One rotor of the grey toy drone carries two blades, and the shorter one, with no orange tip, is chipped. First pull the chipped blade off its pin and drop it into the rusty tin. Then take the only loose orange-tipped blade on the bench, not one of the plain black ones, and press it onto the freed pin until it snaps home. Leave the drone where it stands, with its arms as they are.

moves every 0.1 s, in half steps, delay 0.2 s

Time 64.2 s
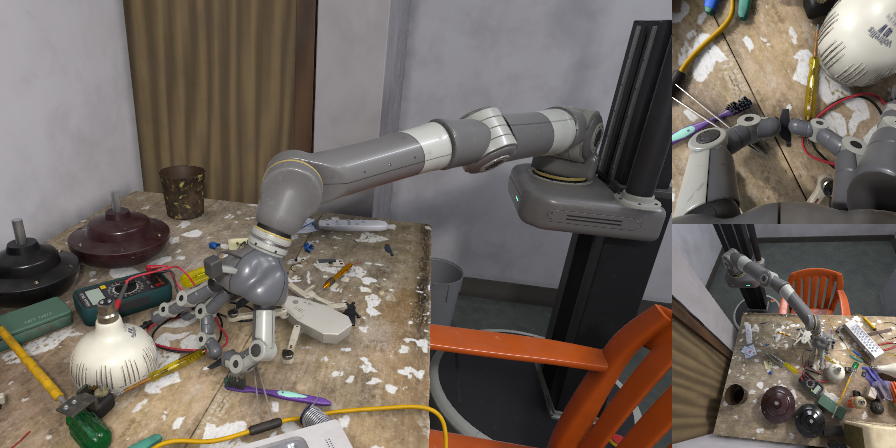C523 R459616391465587465424496565009t500483656i530625657m500516659r470630651e566548467

Ri500493506r500492507
Ri500492506
Ri500492506r500491508
Ri500492506
Ri500492505
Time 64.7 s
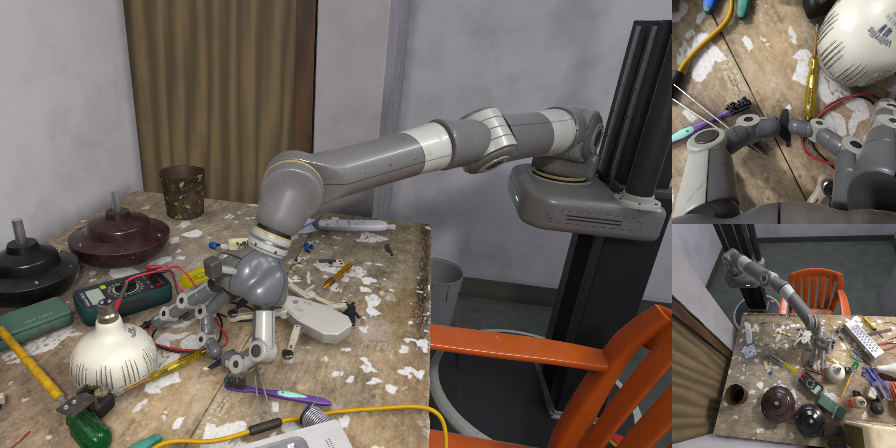C523 R459616391465587465424496565009t500483655i530614666m500515659r470630652e566548467

R499536504i500492505
R499524504497502497500
R499514502498502499500i500494503r500491508
R501504502500500500500r500491508
R499496502498500501500i500496502r500491508
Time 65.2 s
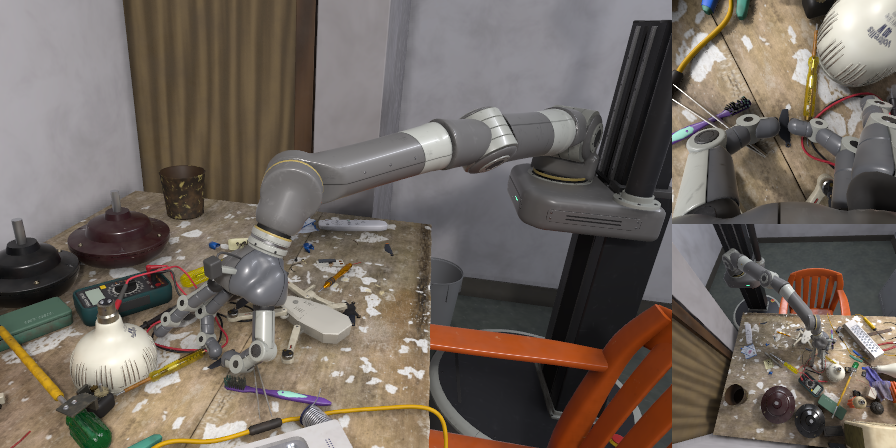C523 R459616391464587466425495566009t500483656i530603673m500515659r470628653e567547466

R500492500499500502500i500496502r500492507
R501484498497500503500t500504499i500496502r500493506
R499476498497500503500r500492506
R501468502495500503500t500503499i500497501m500496499r500492506
R501464504493500506500t500502499i500501499m500498499r500492505
